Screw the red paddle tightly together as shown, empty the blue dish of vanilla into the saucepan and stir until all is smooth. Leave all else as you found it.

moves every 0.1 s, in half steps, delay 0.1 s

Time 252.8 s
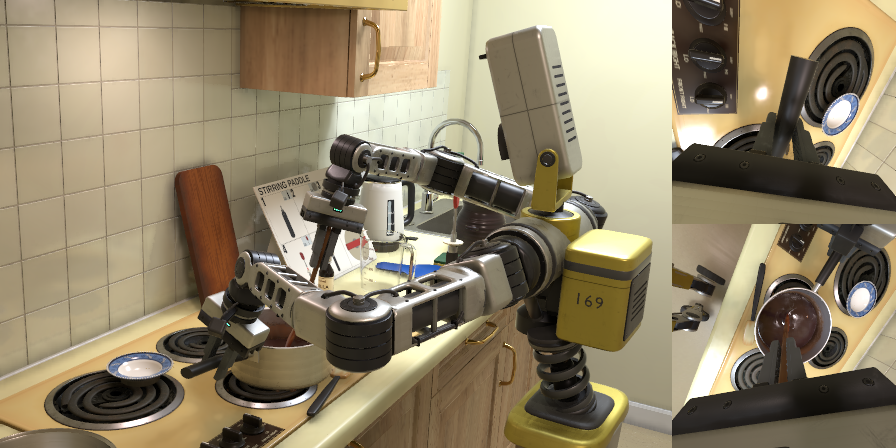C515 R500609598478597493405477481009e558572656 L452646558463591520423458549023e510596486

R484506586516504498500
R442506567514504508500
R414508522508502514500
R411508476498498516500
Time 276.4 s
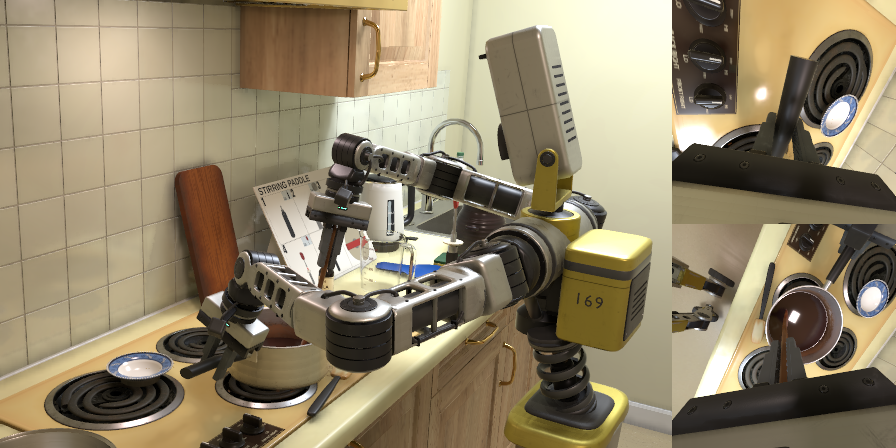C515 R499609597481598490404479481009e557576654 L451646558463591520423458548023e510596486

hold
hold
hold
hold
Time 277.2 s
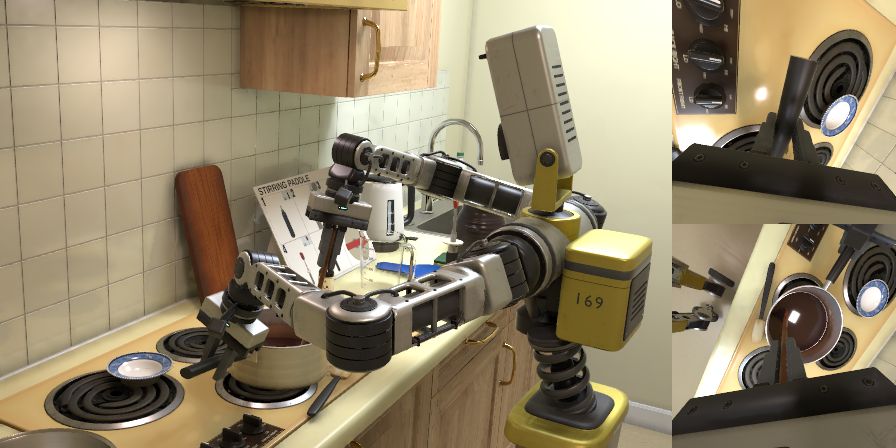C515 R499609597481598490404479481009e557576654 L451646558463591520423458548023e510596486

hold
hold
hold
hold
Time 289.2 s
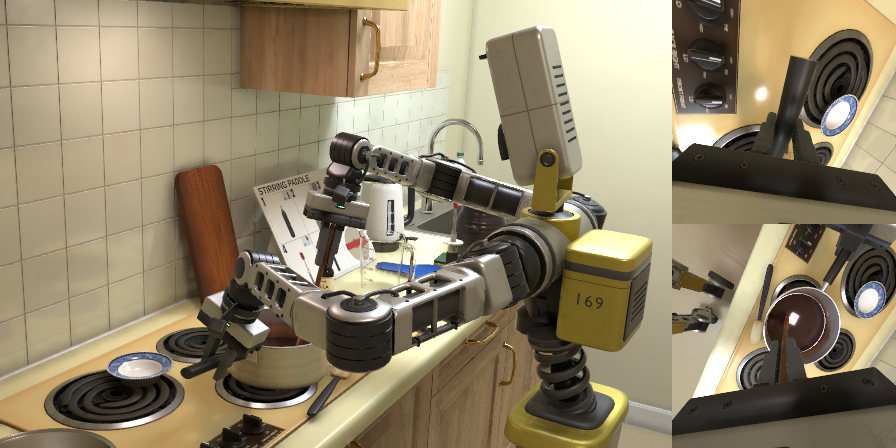C515 R498609598481597488404479481009e557577654 L451646558463591520423458548023e510596486

hold
hold
hold
hold
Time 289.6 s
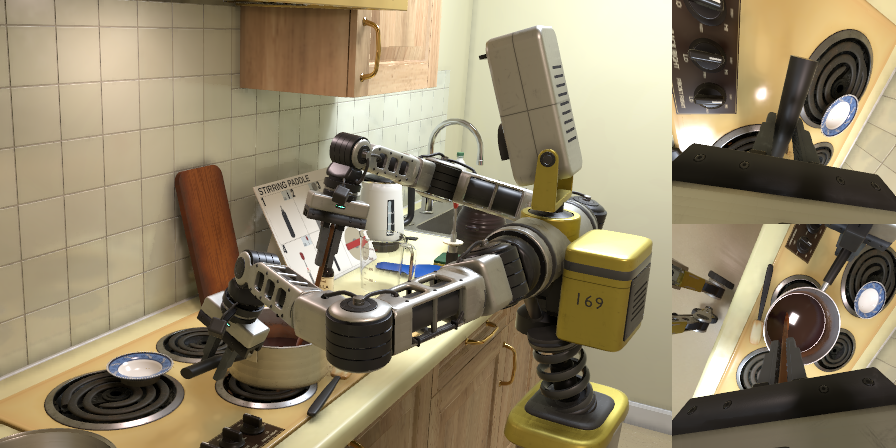C515 R498609598481597488404479481009e557577654 L451646558463591520423458548023e510596486

hold
hold
hold
hold
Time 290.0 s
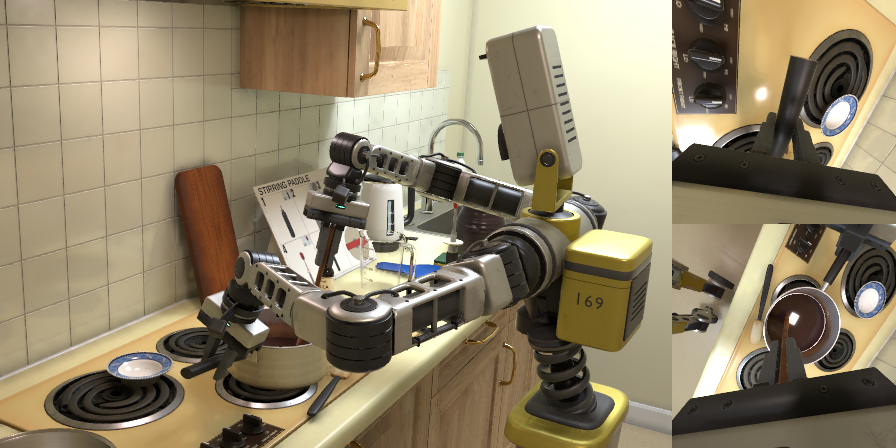C515 R498609598481597488404479481009e557577654 L451646558463591520423458548023e510596486

hold
hold
hold
hold
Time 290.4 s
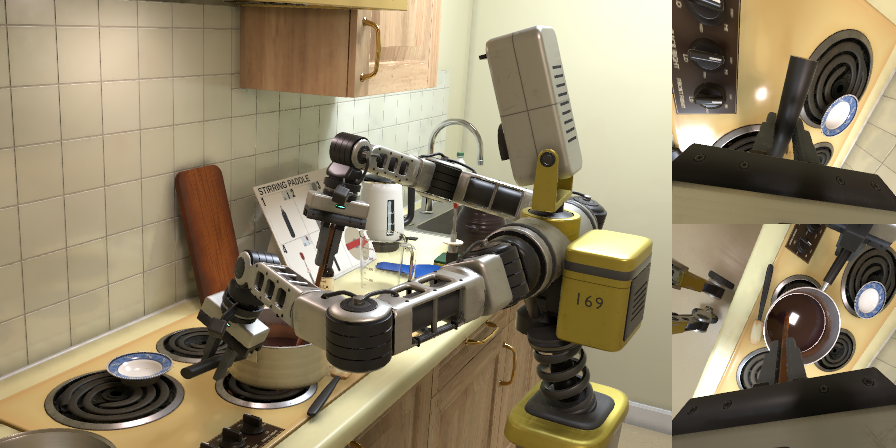C515 R498609598481597488404479481009e557577654 L451646558463591520423458548023e510596486

hold
hold
hold
hold
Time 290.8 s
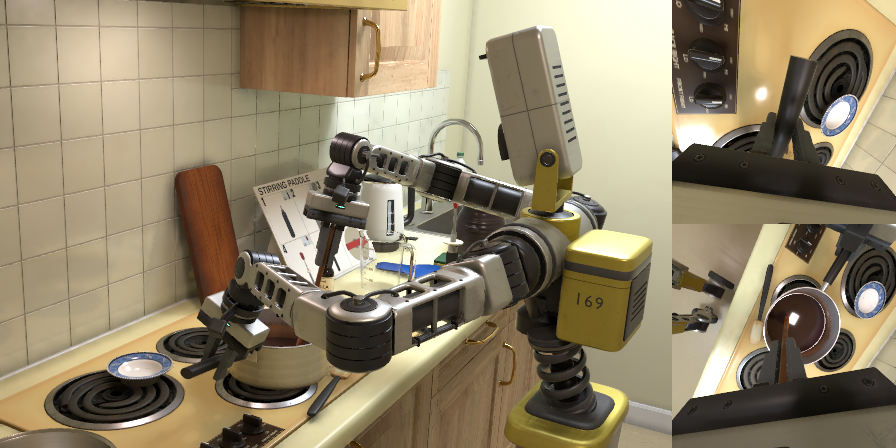C515 R498609597481597488404479481009e557577654 L452646558463591520423458548023e510596486

hold
hold
hold
R480504486497500501500
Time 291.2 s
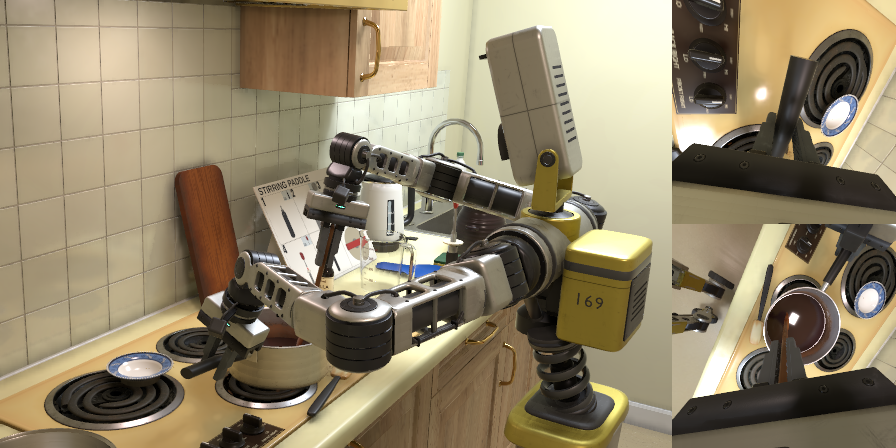C515 R498609597481597488404479481009e557577654 L452646558463591520423458548023e510596486

R460506476494500504500
R441510481495500509500
R430512498497500514500
R435512524502500516500
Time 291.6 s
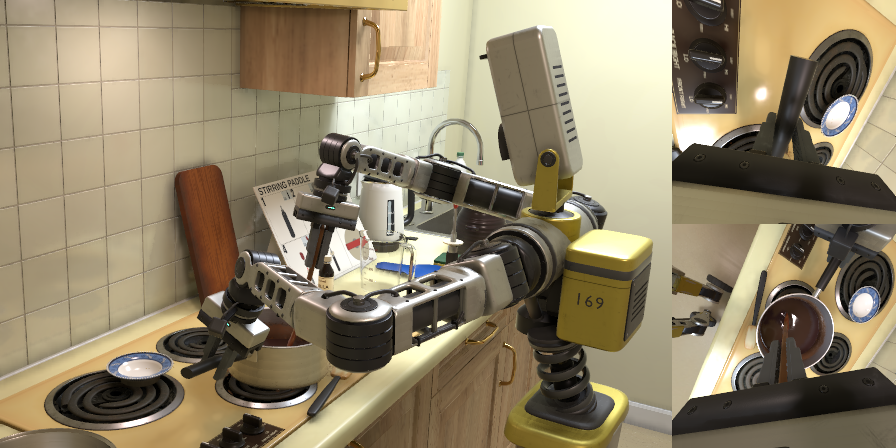C515 R490609594479597486405477482009e554577645 L452646558463591520423458548023e510596486

R447512542506502513500
R469508557510504508500
R490506563513504505500
R517504560513504499500
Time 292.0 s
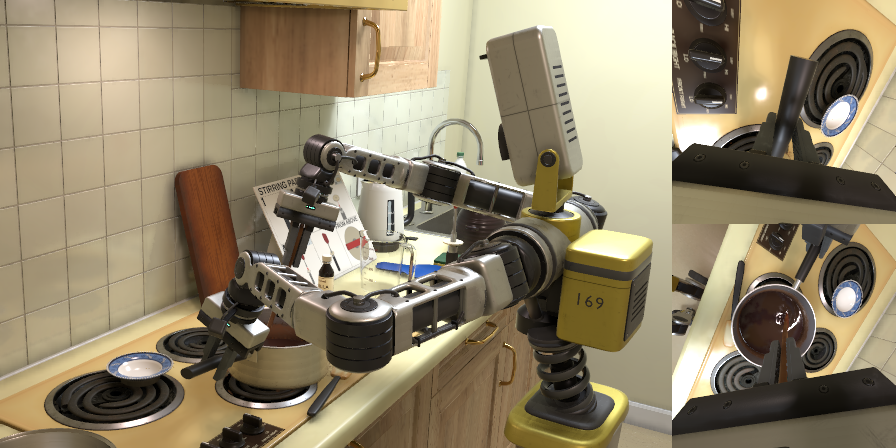C515 R482610603473596489406471482009e555577648 L452646558463591520423458548023e510596486

R541498548511502494500
R559492530506502490500
R567492511502500488500
R565494489498498489500e508506524
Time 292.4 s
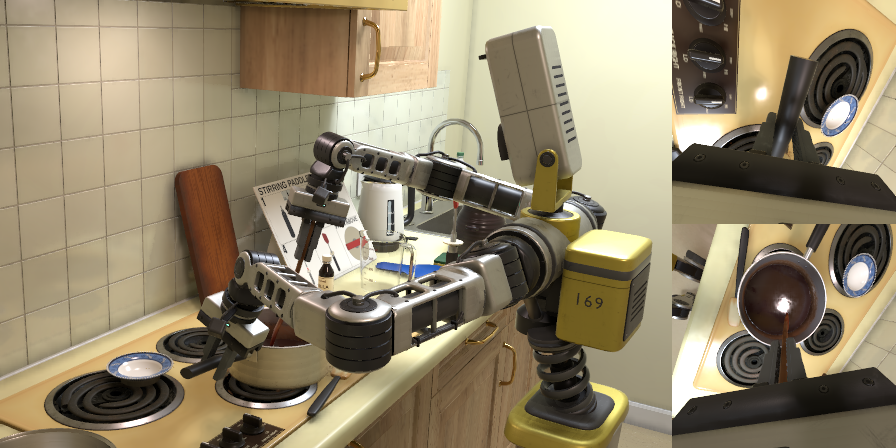C515 R491610612478597496404477482009e559576658 L451646558463591520423458548023e510596486

R554496472494498489500
R536498456490498492500
R517498445491498496500
R493500441489498500500
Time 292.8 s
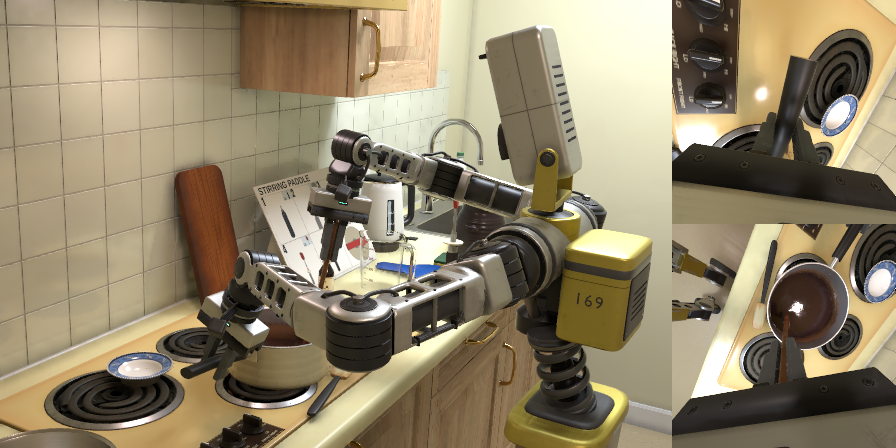C515 R501609605484598491403482481009e558577658 L451646558463591520423458548023e510596486

R472502446490498505500
R451504461492500510500
R439504476495500513500
R434504498499500513500
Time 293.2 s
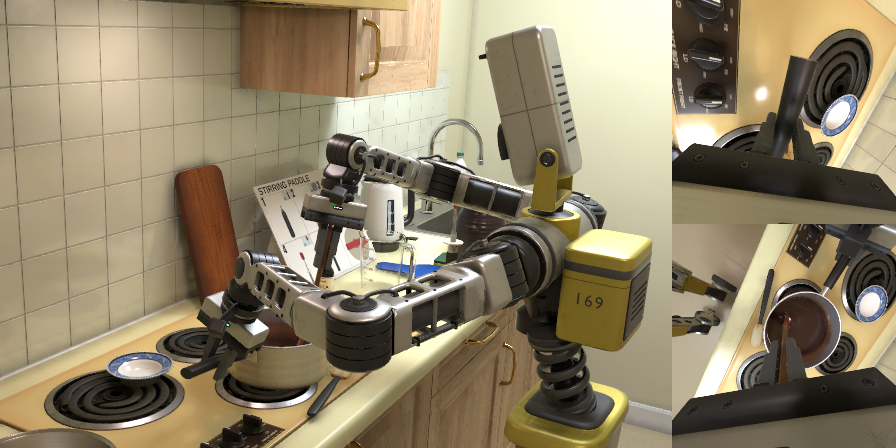C515 R494609595480597485404478481009e555578649 L451646558463591520423458548023e510596486

R436504516503502514500
R445506536508502514500
R456510552509504514500
R479512560511504511500
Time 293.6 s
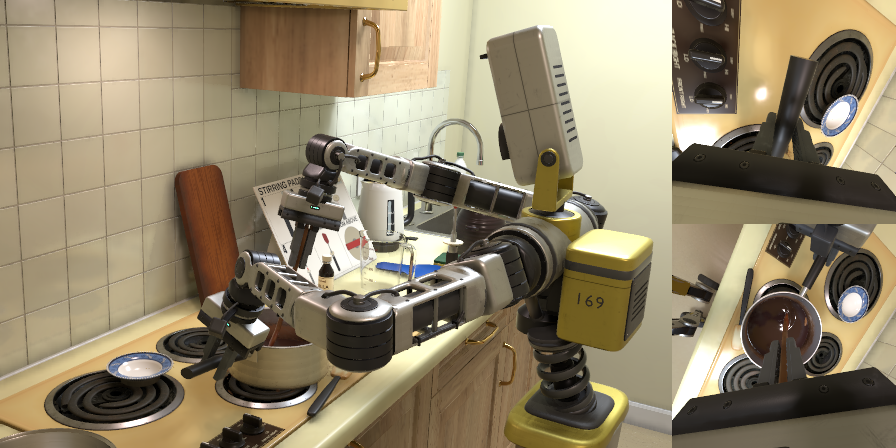C515 R483609598476596487405474481009e554577645 L452646558463591519423458548023e510596486

R505508564514504503500
R534504556512504496500
R554500543510502491500
R565496521504500489500
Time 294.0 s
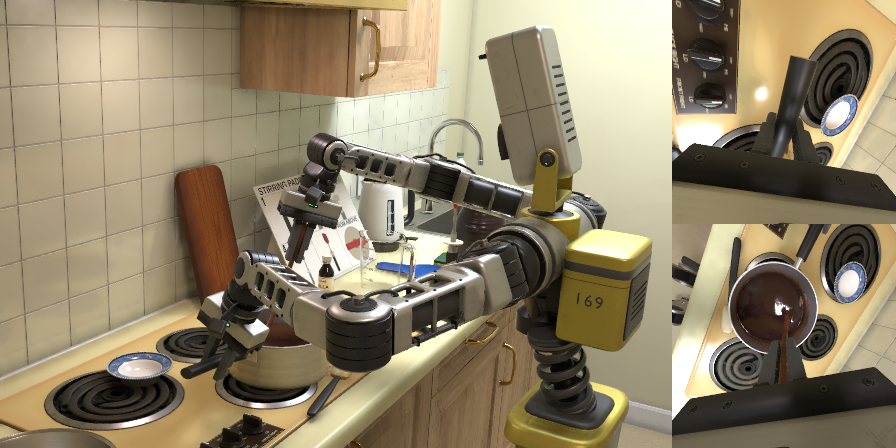C515 R486610610474597495405474481009e557576655 L451646558463591520423458548023e510596486

R566494500501500487500
R560494478496500488500
R548496461493498491500
R526498450490498494500
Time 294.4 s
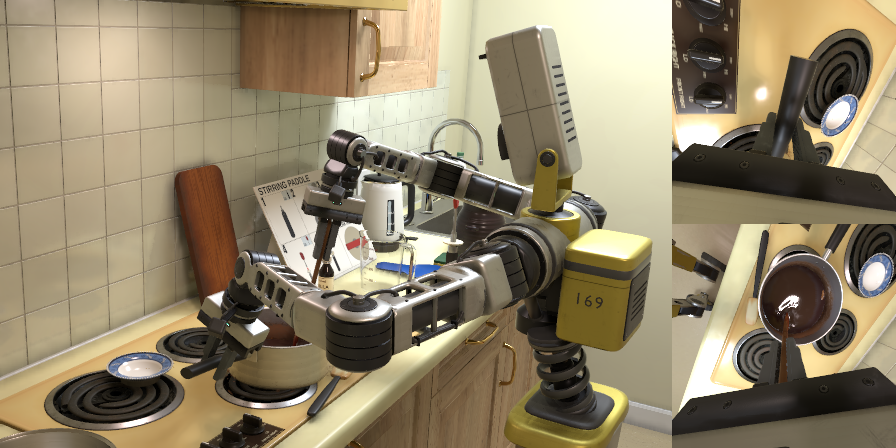C515 R499609608482598494404481481009e559576659 L451646558463591520423458548023e510596486

R505500444488498498500
R479502444490498503500
R458504454491498507500
R443504469494500510500
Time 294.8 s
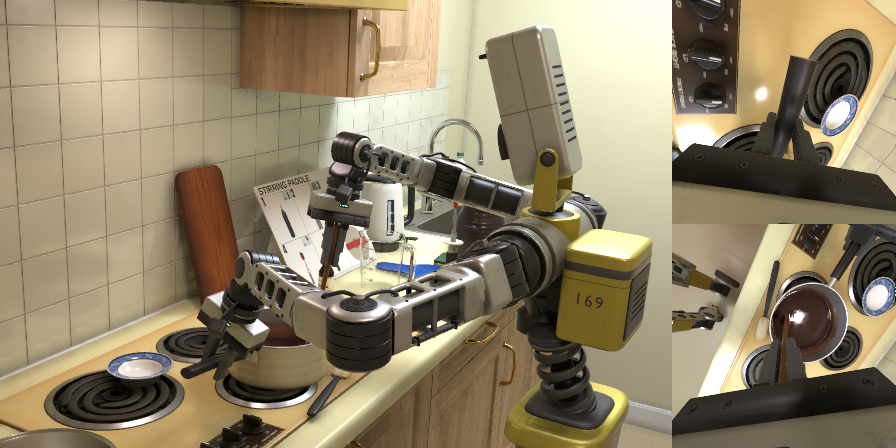C515 R498609597483598487404481481009e556577652 L452646558463591520423458548023e510596486

R436504488497500514500
R436504509501500513500
R442504529506502513500
R454508546510504513500
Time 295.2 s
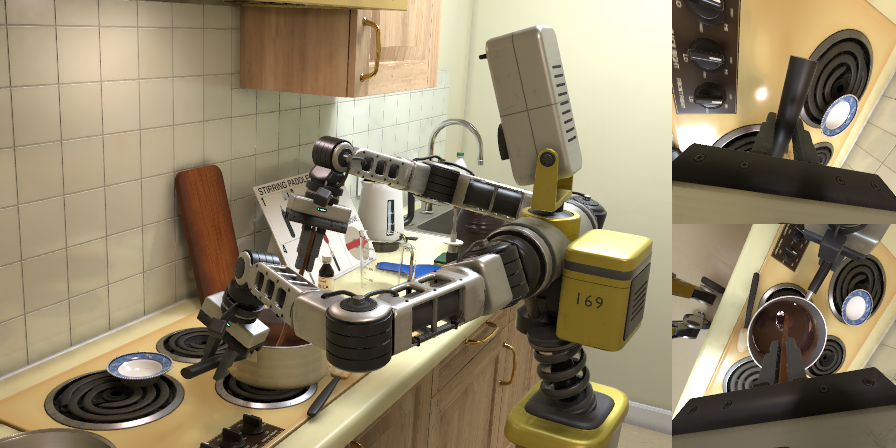C515 R486609595478596485405475481009e554577644 L452646558463591519423458548023e510596486

R469510559513504511500
R492508565514504508500
R518508563513504501500
R545504550511504494500
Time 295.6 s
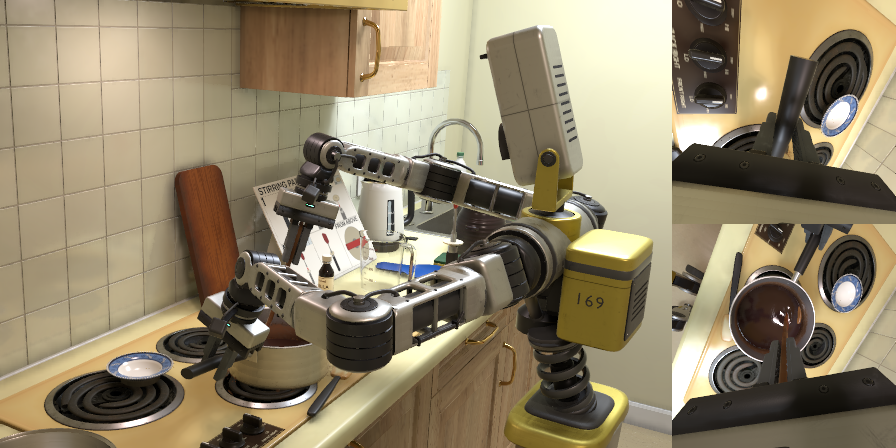C515 R483609606473596491406472481009e556576651 L452646558463591520423458548023e510596486

R562498533509502488500
R566492507502500488500e514502536
R565494487498500489500
R554496467494498489500
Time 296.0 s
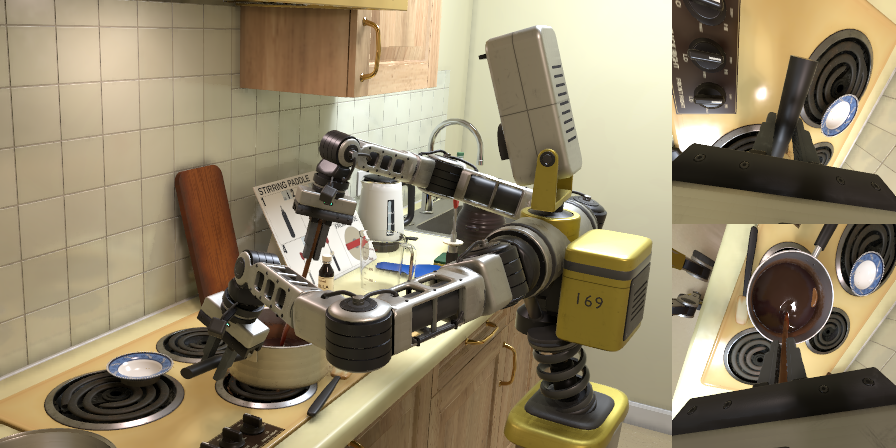C515 R495609611479598495404479481009e559576659 L452646558463591520423458548023e510596486

R537496454490498492500
R513500445491498496500
R490502443491498501500
R468502449492498505500
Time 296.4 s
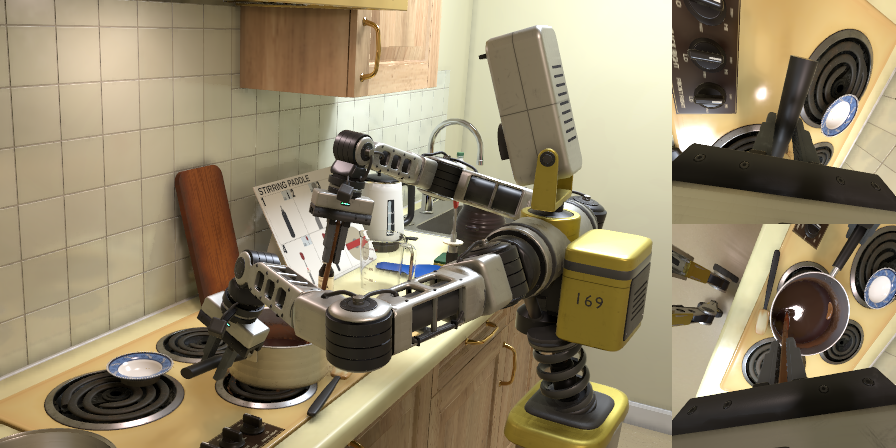C515 R501609601484598489403482481009e557577655 L452646558463591520423458548023e510596486

R451504461492498510500
R439504480495500513500
R434506500499500513500
R440504522504502512500
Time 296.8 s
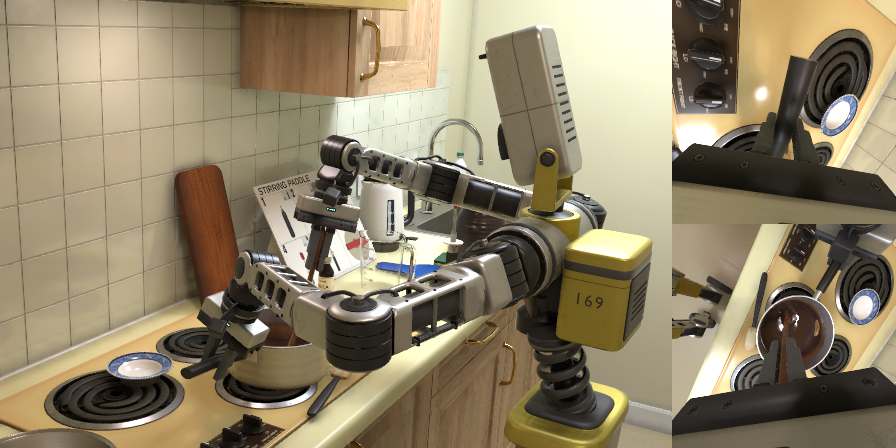C515 R490610594478596485405475481009e554577647 L452646558463591520423458548023e510596486

R449504538506504511500
R466506555511504511500
R486508563513504505500
R509508564514504501500
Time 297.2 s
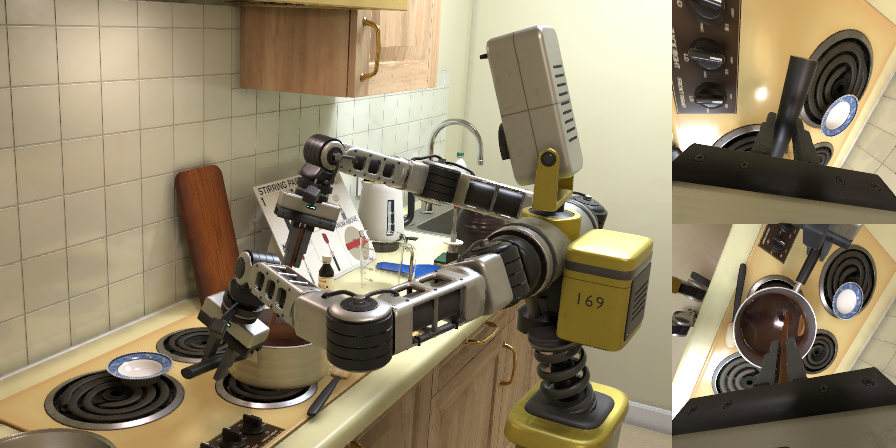C515 R482609602473596488406472481009e555577647 L452646558463591520423458548023e510596486

R533506558515504495500
R556502543513504490500
R569498522508502486500
R568494496501500486500
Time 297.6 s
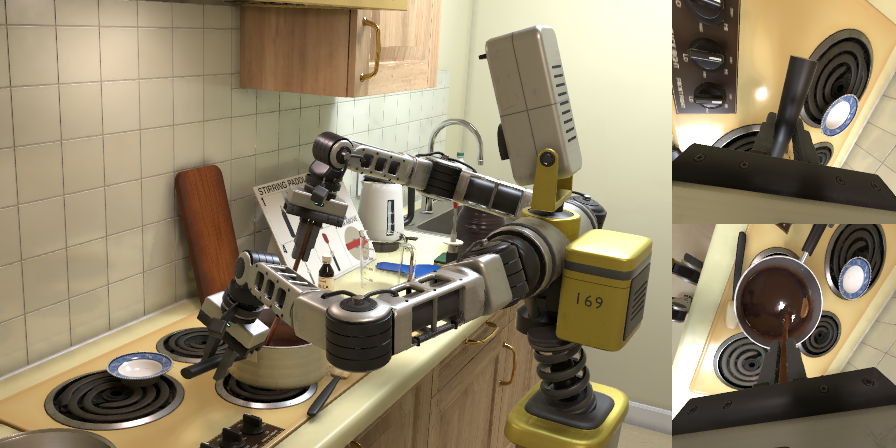C515 R490610612476597496405476482009e558576658 L452646558463591520423458548023e510596486

R561494476496498488500
R544496459491498490500
R522498449490498494500
R493502446489498500500
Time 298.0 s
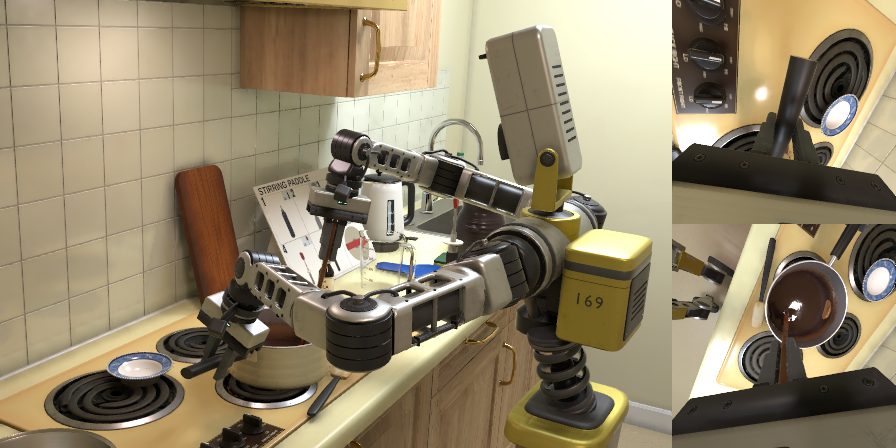C515 R501609605484598492403483481009e558576658 L452646558463591520423458548023e510596486

R471504452492498505500
R475502471
R491500490499500504500
hold
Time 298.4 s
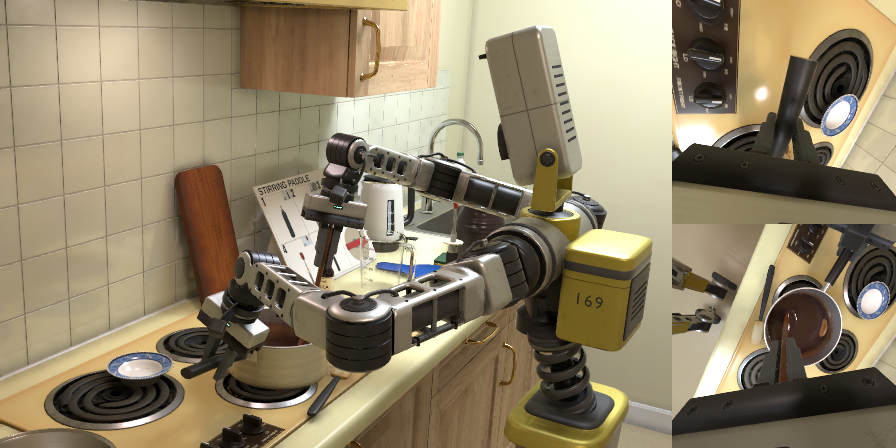C515 R497609597482598487404480481009e556576653 L452646558463591520423458548023e510596486

hold
hold
hold
hold
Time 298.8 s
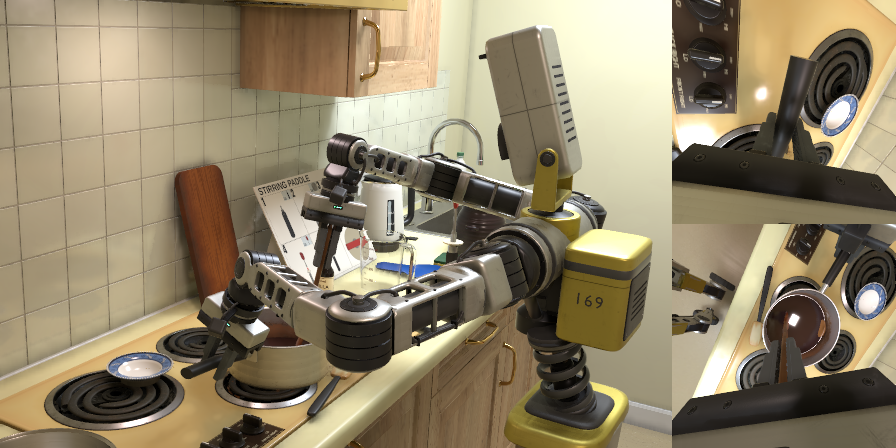C515 R497609597481597487404479481009e557577653 L452646558463591520423458548023e510596486

hold
hold
hold
hold
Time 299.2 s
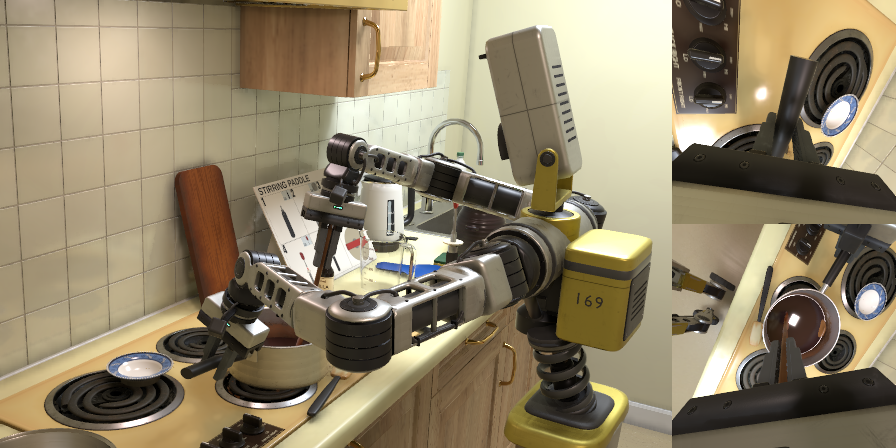C515 R497609597481597487404479481009e557577653 L452646558463591520423458548023e510596486

hold
hold
hold
hold
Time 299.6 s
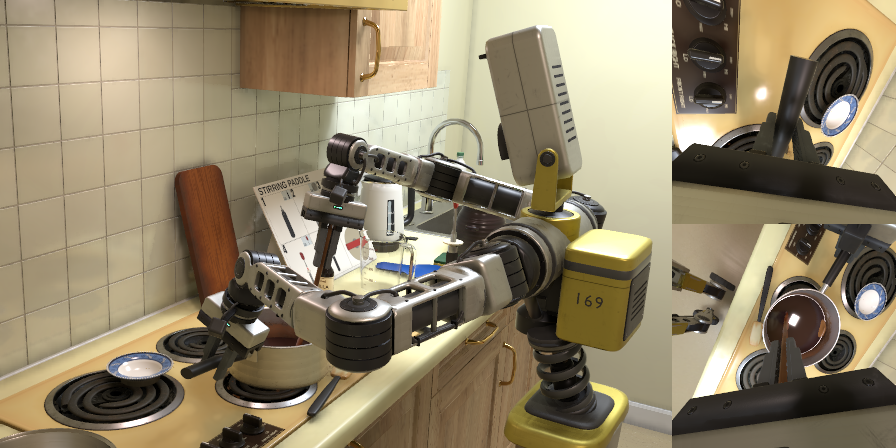C515 R497609597481597487404479481009e557577653 L452646558463591520423458548023e510596486

hold
hold
hold
hold
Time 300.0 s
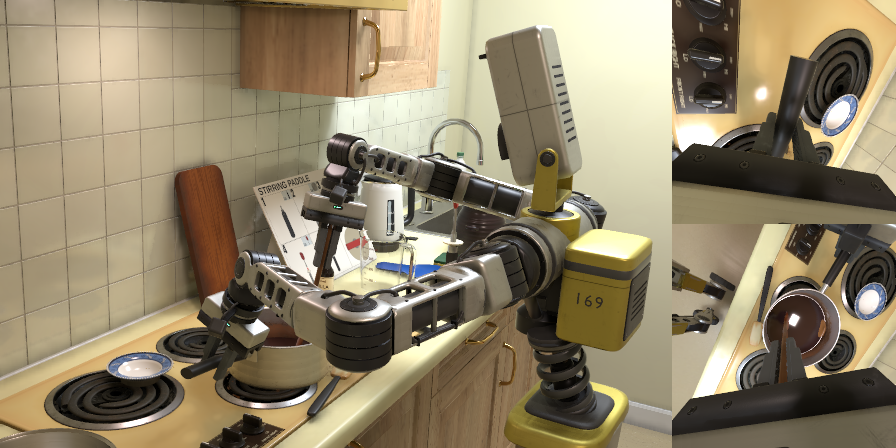C515 R497609597481597487404479481009e557577653 L452646558463591520423458548023e510596486

hold
hold
hold
hold
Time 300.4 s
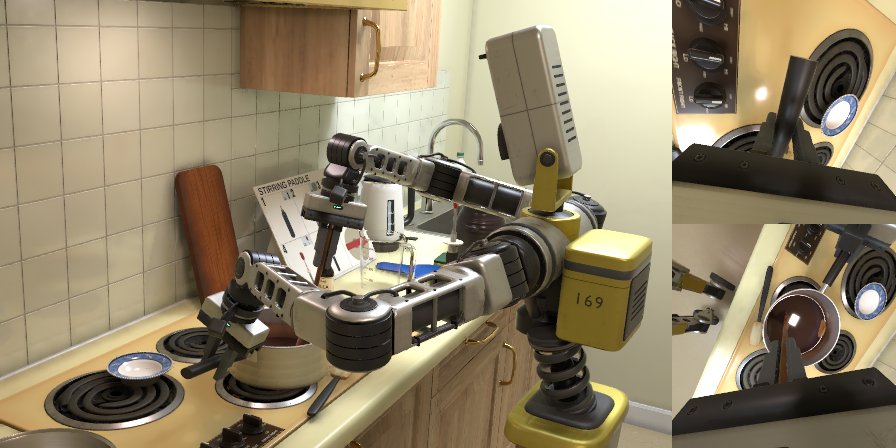C515 R497609597481597487404479481009e557577653 L452646558463591520423458548023e510596486

hold
hold
hold
R473482515498500506500
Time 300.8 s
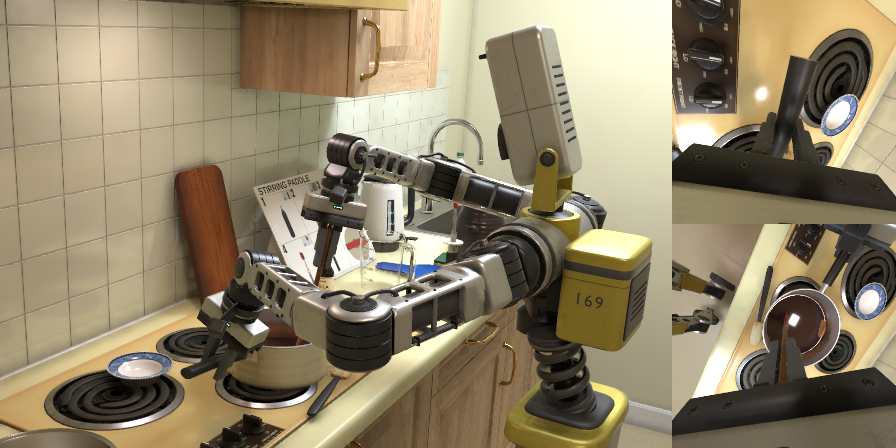C515 R497609597481597487404479481009e557577653 L452646558463591520423458548023e510596486

R446464528496500509500
R438456527498500510500
R441462520500500511500
R445478515503502510500
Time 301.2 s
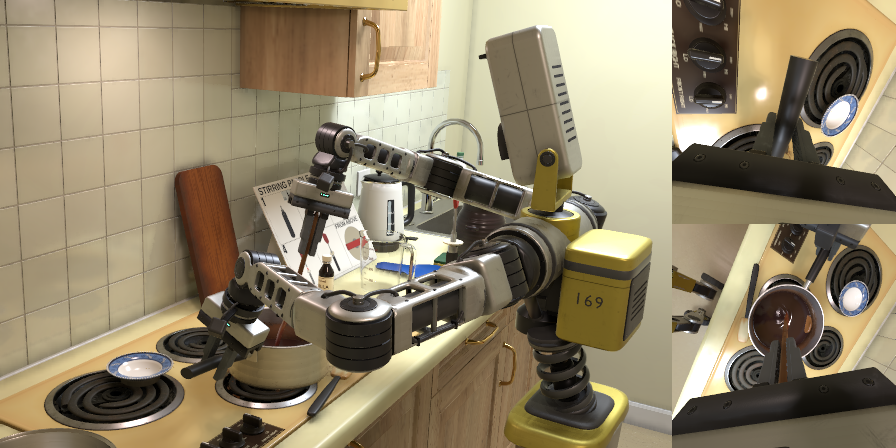C515 R487602602476596485405474481009e556572648 L452646558463591520423458548023e510596486

R452494513503502510500
R459504512503502508500
R466506510502500507500
R481510505
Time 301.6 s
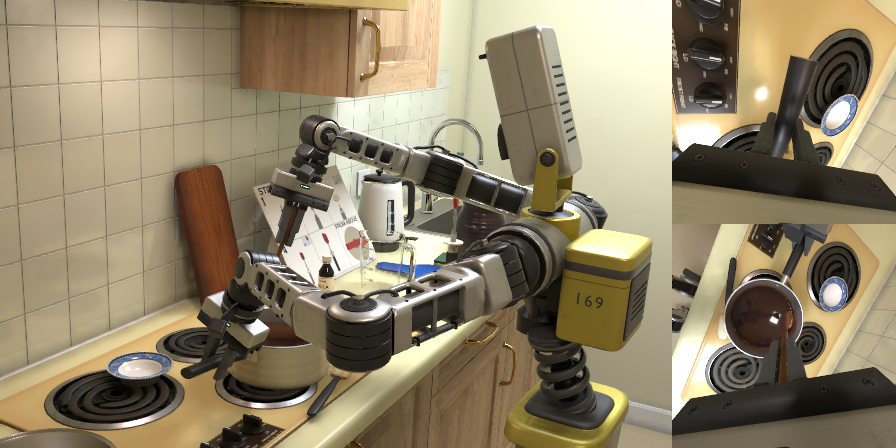C515 R477601605471595487407469482009e555572641 L452646558463591520423458548023e510596486

R495516502
R502520501
R502522501
R502524501
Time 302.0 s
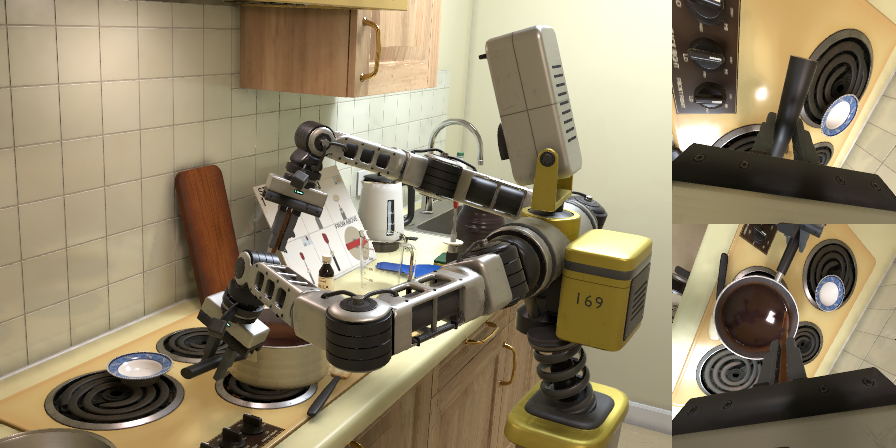C515 R475605605469594487407467482009e554574642 L452646558463591520423458548023e510596486

R503524499
R503522499
R502520501
R506514500501500498500
